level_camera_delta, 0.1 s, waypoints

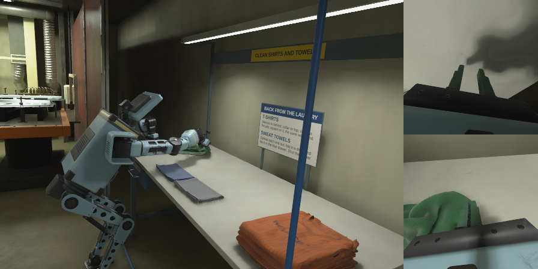R 87 553 2147, 50 71 49, 69 1 -72, 3. L -361 565 2154, 10 99 6, -74 3 68, 32. Base. Camera 1404, 1 20 98, 100 -6 0

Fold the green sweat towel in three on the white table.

R495486499499500500503 L501500500500500500500 B500500500
